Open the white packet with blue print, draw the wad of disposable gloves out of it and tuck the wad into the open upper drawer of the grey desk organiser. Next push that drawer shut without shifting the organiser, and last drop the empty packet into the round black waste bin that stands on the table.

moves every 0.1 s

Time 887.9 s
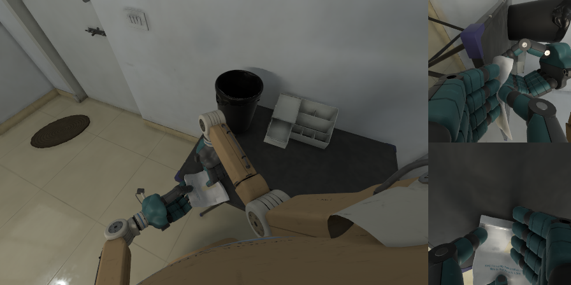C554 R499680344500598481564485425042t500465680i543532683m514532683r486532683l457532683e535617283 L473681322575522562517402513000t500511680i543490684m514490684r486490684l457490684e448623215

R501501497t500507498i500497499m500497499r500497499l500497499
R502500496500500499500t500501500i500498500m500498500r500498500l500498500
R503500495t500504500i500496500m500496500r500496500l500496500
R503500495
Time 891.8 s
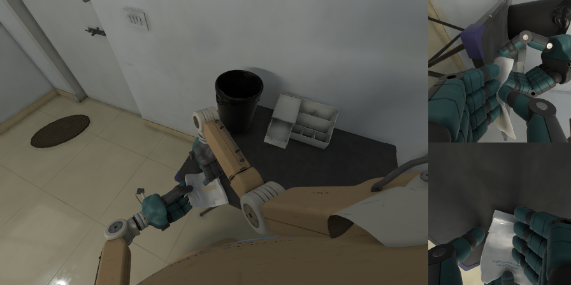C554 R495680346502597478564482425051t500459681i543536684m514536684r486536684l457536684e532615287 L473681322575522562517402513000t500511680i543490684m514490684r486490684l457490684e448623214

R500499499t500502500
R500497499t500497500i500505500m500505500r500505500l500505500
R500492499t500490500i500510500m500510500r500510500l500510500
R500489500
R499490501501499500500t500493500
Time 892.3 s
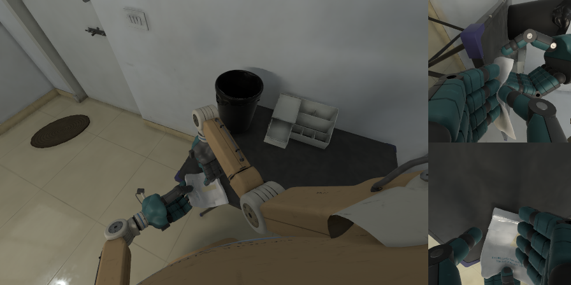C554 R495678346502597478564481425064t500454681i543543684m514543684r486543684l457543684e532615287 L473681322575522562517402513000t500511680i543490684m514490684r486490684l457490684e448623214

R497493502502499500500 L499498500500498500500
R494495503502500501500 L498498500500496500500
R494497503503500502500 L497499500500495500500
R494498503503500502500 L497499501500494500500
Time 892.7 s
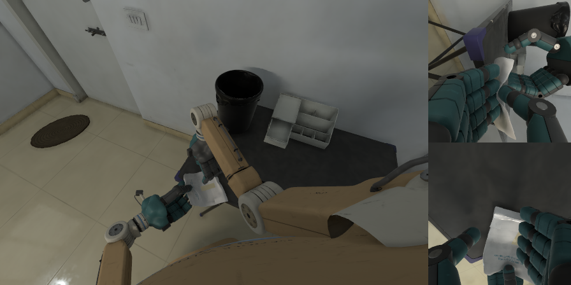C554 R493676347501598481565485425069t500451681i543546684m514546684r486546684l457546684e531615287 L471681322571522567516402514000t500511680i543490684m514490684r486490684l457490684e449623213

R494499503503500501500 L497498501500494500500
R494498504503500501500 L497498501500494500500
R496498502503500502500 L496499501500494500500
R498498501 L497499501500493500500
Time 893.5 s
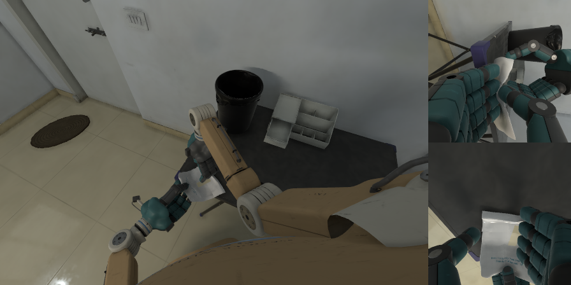C554 R490676349499599485565490425069t500451681i543546684m514546684r486546684l457546684e530615286 L469680324559521578513402517000t500511680i543490684m514490684r486490684l457490684e455622208

hold
L500499499
hold
R500499499
Re500495504 Le496497505
R500499499e500490504 Le494492507
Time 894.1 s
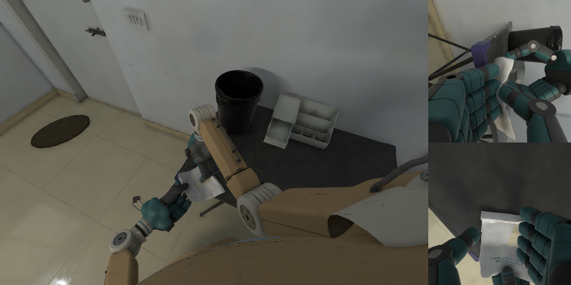C554 R490677349499599485565490425069t500451681i543546684m514546684r486546684l457546684e530615286 L468682324559521578513402517000t500511680i543490684m514490684r486490684l457490684e455623208

R500499499e500485504 L500499500e492488510
Re501483504 Le490486511
Re501481504 Le490484512
Re501481504 Le490483513
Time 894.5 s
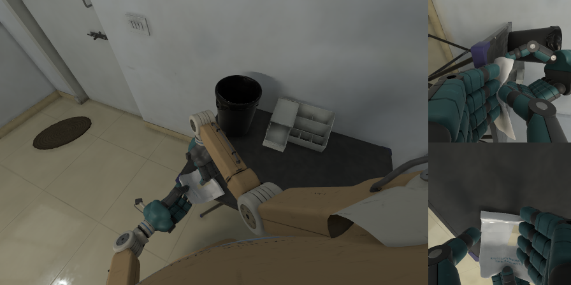C554 R490684349499599485565489425069t500451681i543546684m514546684r486546684l457546684e531616286 L468689324559521578513402516000t500511680i543490684m514490684r486490684l457490684e452624212

Re501482505 Le491484513
R500498499e500484505 L501498499e492487512
Re500488505 Le494490509
R501497499
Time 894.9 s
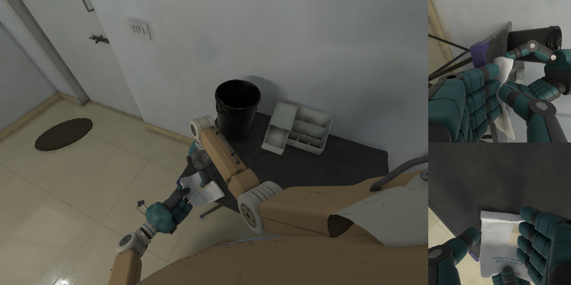C554 R490690349499599485565489425069t500451681i543546684m514546684r486546684l457546684e531615287 L469694324559521578513402516000t500511680i543490684m514490684r486490684l457490684e449624216

hold
hold
R500498499
hold
hold
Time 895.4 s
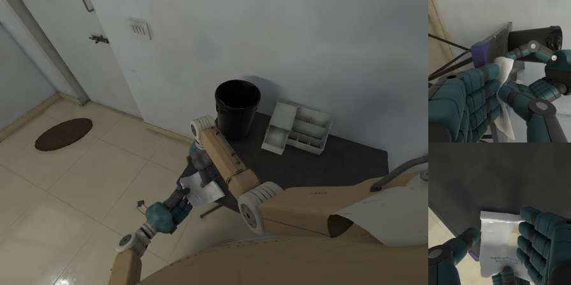C554 R490690349499599485565490425069t500451681i543546684m514546684r486546684l457546684e531615287 L468694324559521578513402517000t500511680i543490684m514490684r486490684l457490684e449623216

R500501500501499500500t500502500i500499500m500499500r500499500l500499500
R500504500502499499500t500505499i500498499m500498499r500498499l500498499
R501506500503500499500t500502500i500499500m500499500r500499500l500499500
R501505500503500500500
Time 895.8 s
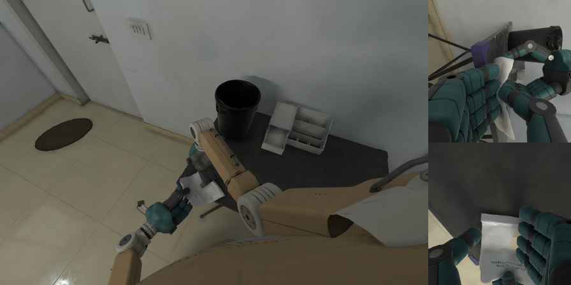C554 R490692350500599488565491425065t500453680i543544683m514544683r486544683l457544683e530615286 L469694324559521578513402517000t500511680i543490684m514490684r486490684l457490684e449623216

R500502500502500500500
hold
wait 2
R501499499
R501500499
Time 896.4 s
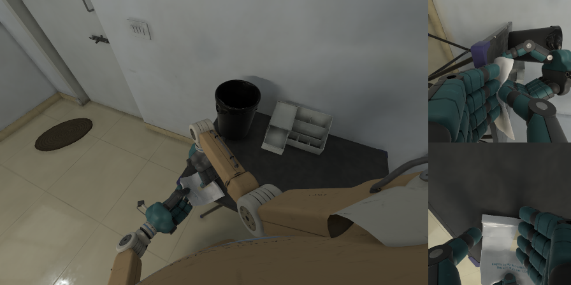C554 R490693350500599489565492425066t500453681i543545684m514545684r486545684l457545684e530615285 L469694324559521578513402517000t500511680i543490684m514490684r486490684l457490684e449623216

R501501499
R500501499
R500502499
R501502499
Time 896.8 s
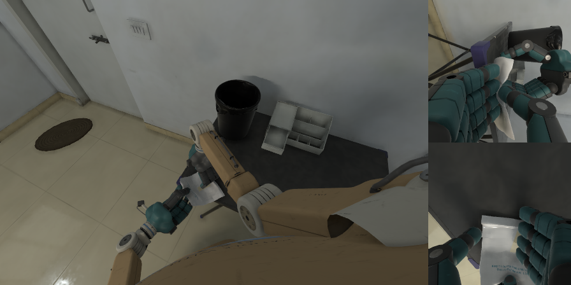C554 R490694350500599489565492425066t500453681i543545684m514545684r486545684l457545684e530615285 L469694324559521578513402517000t500511680i543490684m514490684r486490684l457490684e449623216

R501501499
R500501499
R500501499
R501498499t500499500
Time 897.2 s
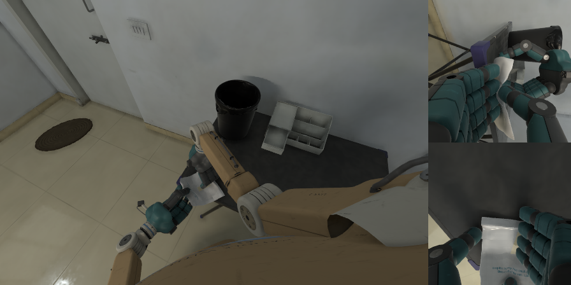C554 R490695350500599490565493425065t500454681i543545684m514545684r486545684l457545684e530615286 L468694325559521578513402517000t500511680i543490684m514490684r486490684l457490684e449623216

hold
hold
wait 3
R501498498t500502500i500498500m500498500r500498500l500498500
R502498497t500505500i500495500m500495500r500495500l500495500
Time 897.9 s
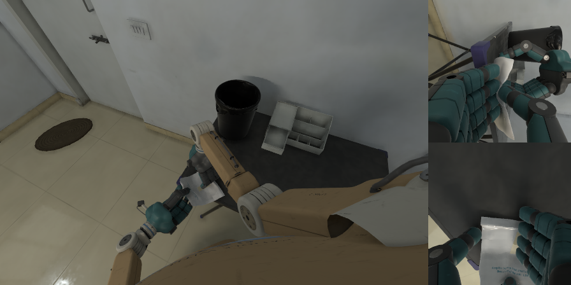C554 R491694350500599489565492425065t500453681i543544684m514544684r486544684l457544684e530615285 L468694324559521578513402517000t500511680i543490684m514490684r486490684l457490684e449623216

R502499496500501501500i500495500m500495500r500495500l500495500
R502499497t500505500i500495500m500495500r500495500l500495500
R503498497t500505500i500495500m500495500r500495500l500495500
R502498497501500501500t500503500i500499500m500499500r500499500l500499500
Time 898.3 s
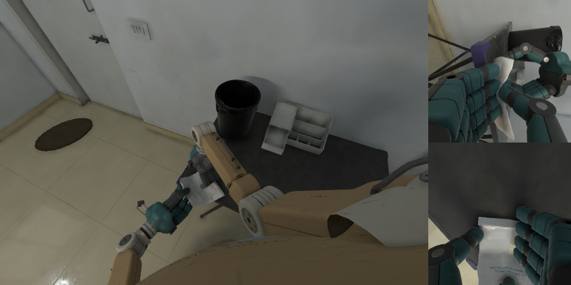C554 R491694349499599489565493424055t500458681i543539684m514539684r486539684l457539684e531616284 L468694324559521578513402517000t500511680i543490684m514490684r486490684l457490684e449623216

Rt500511498i500495499m500495499r500495499l500495499
R501498498t500503500i500498500m500498500r500498500l500498500
Rt500504499i500497499m500497499r500497499l500497499
Rt500507498i500496499m500496499r500496499l500496499
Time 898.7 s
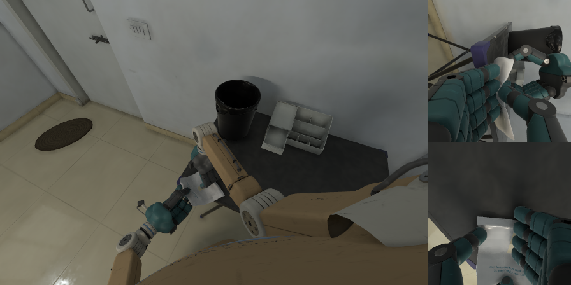C554 R492694349498599490565494424047t500463680i543536683m514536683r486536683l457536683e532616283 L468694324559521578513402517000t500511680i543490684m514490684r486490684l457490684e449623216

R501499499t500499500i500499500m500499500r500499500l500499500
Ri500501501m500501501r500501501l500501501
hold
Ri500501500m500501500r500501500l500501500
hold
R503498500 L502498500
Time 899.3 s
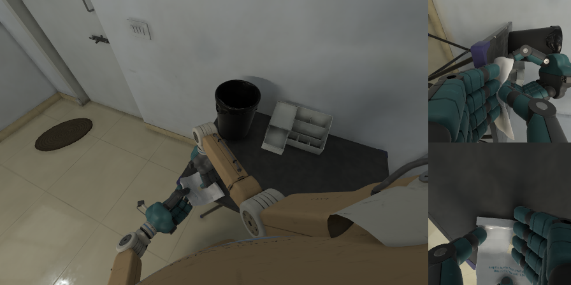C554 R492694349498599490565494424047t500463680i543535683m514535683r486535683l457535683e532616283 L468694324559521578513402517000t500511680i543490684m514490684r486490684l457490684e449623216

R505498501501500499500 L504498501
R506499501 L505498501
R506499501502500499500 L505498501
R507498501502500499500 L505498501
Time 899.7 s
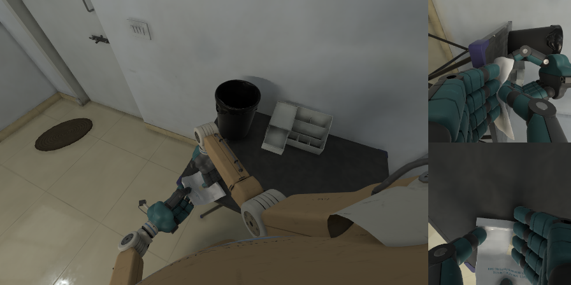C554 R494695349499600492565494424047t500462680i543535683m514535683r486535683l457535683e533617282 L470694325559521578513402517000t500511680i543490684m514490684r486490684l457490684e450623216

R505498500501500499500 L505497501
R503498500 L505497501
L505498501
L503498501
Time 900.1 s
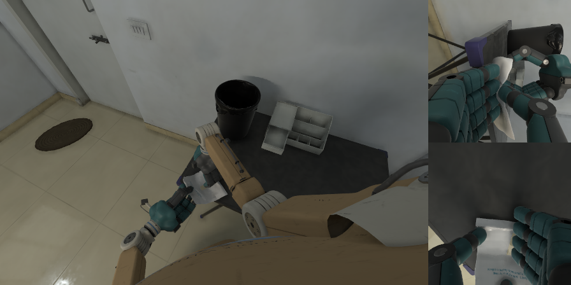C554 R495694350500600493565494424047t500462680i543535683m514535683r486535683l457535683e533617282 L472694326559521578513402517000t500511680i543490684m514490684r486490684l457490684e451623217

hold
hold
R500499499501500500500
hold
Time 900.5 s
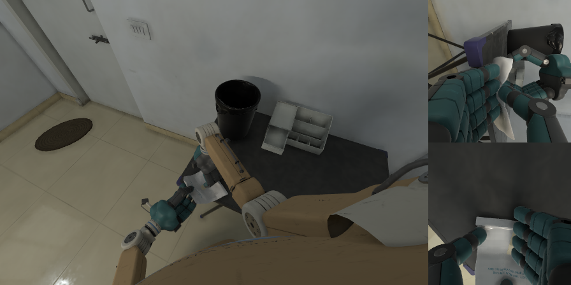C554 R495694350500600493565494424047t500462680i543535683m514535683r486535683l457535683e533617281 L472693326559521578513402517000t500511680i543490684m514490684r486490684l457490684e451623217

hold
hold
R501500499
R501502499
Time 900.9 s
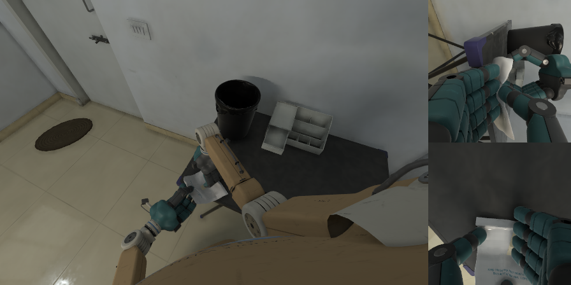C554 R495695350500600493565495424047t500462680i543535683m514535683r486535683l457535683e533617281 L472693326559521578513402517000t500511680i543490684m514490684r486490684l457490684e451623217

R500503499
R500503499
Rt500498501
hold
Rt500497501
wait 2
R502503497t500504501i500495500m500495500r500495500l500495500
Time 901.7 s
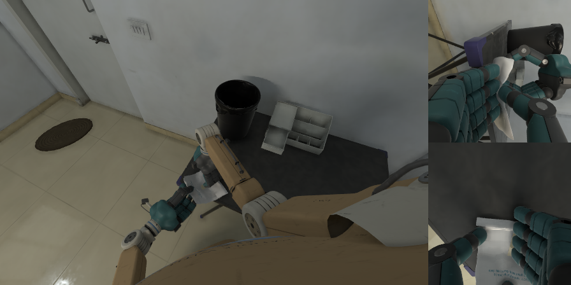C554 R495695351500600494565496424046t500463680i543535683m514535683r486535683l457535683e533617282 L472694327559521578513402517000t500511680i543490684m514490684r486490684l457490684e451623217

R503503497498500499500t500509501i500489500m500489500r500489500l500489500
R503502496t500504500i500498500m500498500r500498500l500498500
R504503495t500516496i500494499m500494499r500494499l500494499
R504503494498500498500t500526491i500490497m500490497r500490497l500490497
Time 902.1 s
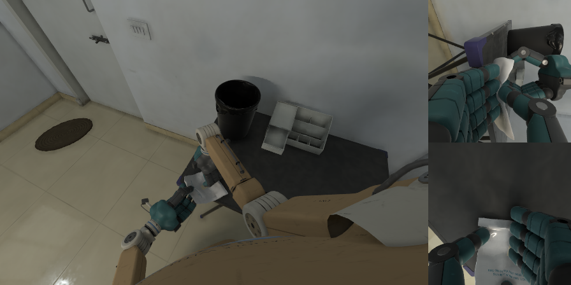C554 R496695350500600493565495424032t500471679i543529683m514529683r486529683l457529683e533617281 L472694326559521578513402517000t500511680i543490684m514490684r486490684l457490684e451623217

Rt500527490i500488497m500488497r500488497l500488497
R503502496t500522492i500490498m500490498r500490498l500490498
R503501496499500499500t500512496i500493499m500493499r500493499l500493499
R503501496t500503501i500496500m500496500r500496500l500496500
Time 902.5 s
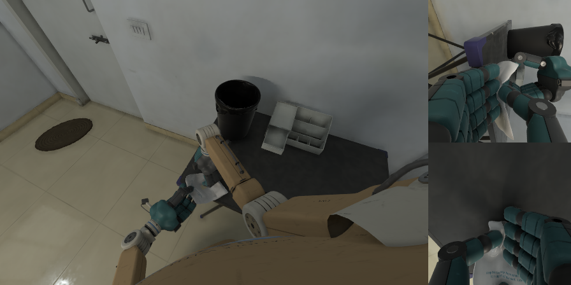C554 R497696349502600491565492424000t500492672i543517681m514517681r486517681l457517681e533617281 L472693326559521578513402517000t500511680i543490684m514490684r486490684l457490684e451623217

R502502497499500499500t500496504i500499501m500499501r500499501l500499501
R502502497t500493505i500501501m500501501r500501501l500501501
R502502497499500500500t500492505i500502502m500502502r500502502l500502502
Rt500492505
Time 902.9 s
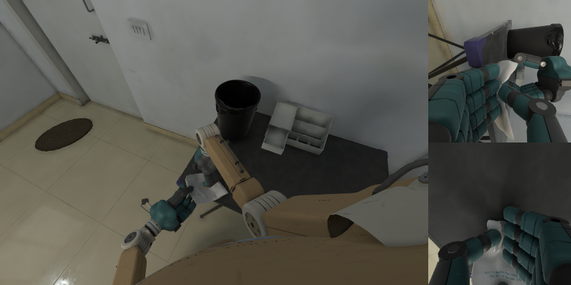C554 R497696348502600491565491424004t500488676i543517682m514517682r486517682l457518682e533617282 L472694326559521578513402517000t500511680i543490684m514490684r486490684l457490684e451623217

R501503498
Rt500493503
hold
Rt500493503
Rt500491504i500502501m500502501r500502501l500502501
R501504498t500484504i500509501m500509501r500509501l500509501
R500504499t500476504i500516501m500516501r500516501l500516501
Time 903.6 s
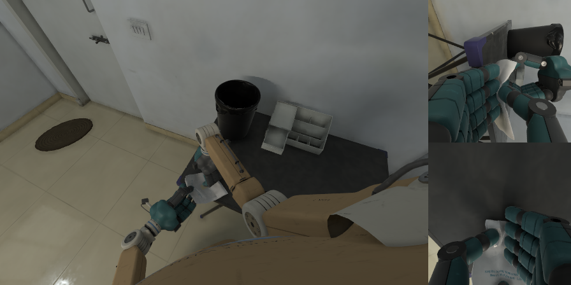C554 R497695349502600491565492424012t500484677i543522683m514522683r486522683l457522683e533617282 L472694327559521578513402517000t500511680i543490684m514490684r486490684l457490684e451623217

R500504500t500474503i500517500m500517500r500517500l500517500
R500505500t500473503i500512500m500514500r500513500l500512500
R500505499499500500500t500474503r500506500
R500506499t500476502
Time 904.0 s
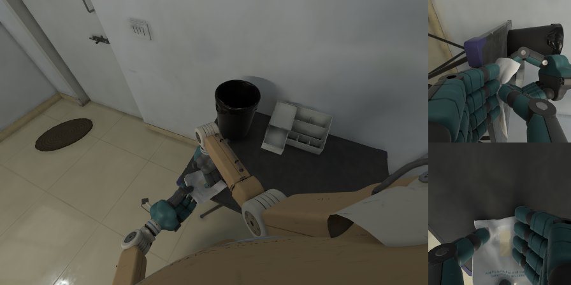C554 R496695350501600491565493424045t500466678i543537683m514537683r486537683l457537683e533617283 L472694327559521578513402517000t500511680i543490684m514490684r486490684l457490684e451623218

R501506499t500478502m500502500
R501506500t500480502m500501500
R501506500m500501500
R501506500498500499500t500497502i500499500m500499500r500499500l500499500
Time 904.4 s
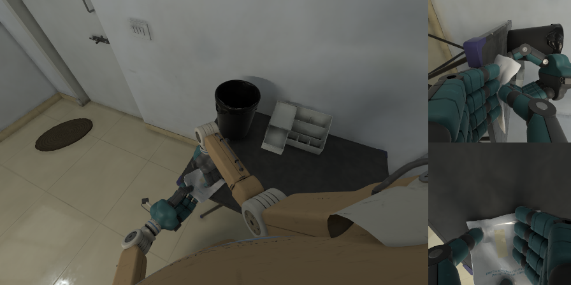C554 R495695351500600492565494424056t500455679i543537683m514537683r486537683l457537683e533616284 L472694327559521578513402517000t500511680i543490684m514490684r486490684l457490684e451623218

R501506500t500506501i500498500m500498500r500498500l500498500
R501506500t500513499i500495499m500495499r500495499l500495499
R502506499t500515498i500494499m500494499r500494499l500494499
R503506498t500510499
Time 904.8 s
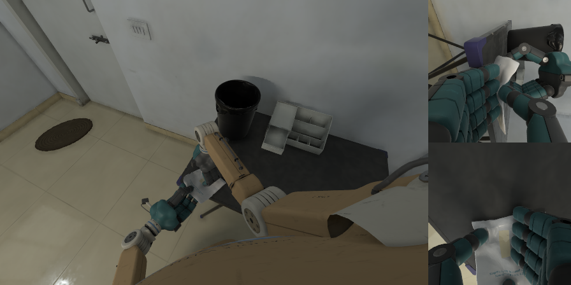C554 R494695351500600492565494424040t500467678i543533683m514533683r486533683l457533683e533616284 L472694327559521578513402517000t500511680i543490684m514490684r486490684l457490684e451623217

R502505498t500504501
R502504498i500498500m500498500r500498500l500498500
R502504498t500498502
R502504499498500499500t500496502i500500501m500500501r500500501l500500501
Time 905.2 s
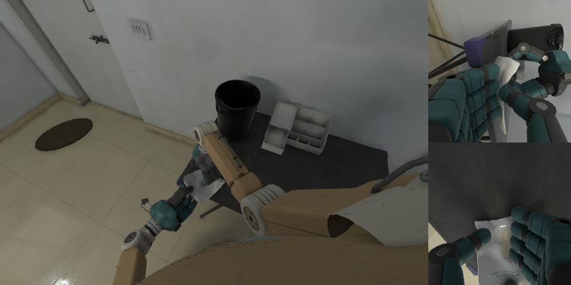C554 R494695352500600491565493424034t500470678i543531683m514531683r486531683l457531683e532616285 L472693327559521578513402517000t500511680i543490684m514490684r486490684l457490684e451623217

R502503499t500491503i500505501m500505501r500505501l500505501
R503500499499499500500t500485503i500511501m500511501r500511501l500511501
R503496499499498501500t500483502i500511500m500511500r500511500l500511500
R503494499498496501500t500483502i500508500m500508500r500508500l500508500
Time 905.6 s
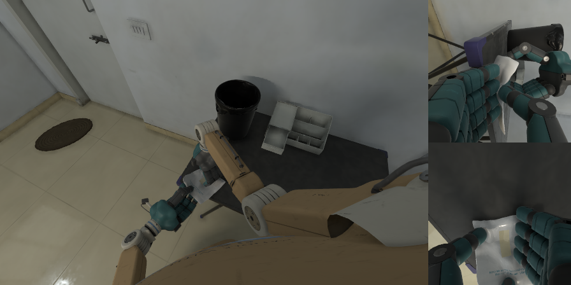C554 R494694352499599490567493426055t500460680i543541684m514541684r486541684l457541684e533616285 L472693326559521578513402517000t500511680i543490684m514490684r486490684l457490684e451623217

R503492500498495500500t500486501
R503492500499493500500t500494501
R503493500500490501500t500499500
R503493499500486501500
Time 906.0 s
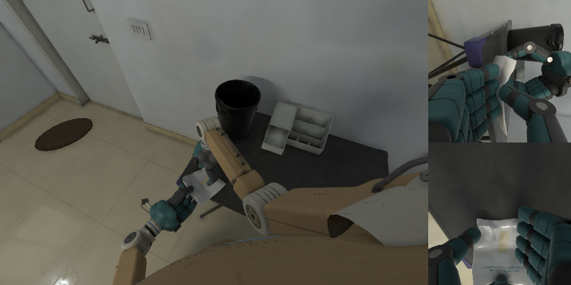C554 R496691352499599489576493435065t500452681i543543684m514543684r486543684l457543684e534615286 L472693326559521578513402517000t500511680i543490684m514490684r486490684l457490684e451623217

R503493500500484500500
R503494501500482500500
R504495501499482500500
R504496500499482500500
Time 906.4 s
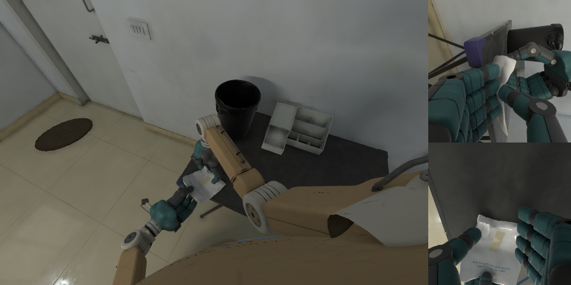C554 R497690353502599488590493458064t500453680i543543684m514543684r486543684l457543684e534615287 L472693326559521578513402517000t500511680i543490684m514490684r486490684l457490684e451623217

R503496500500483500500
R503495500500484500500
R503495500500484500500
R503496500500488500500
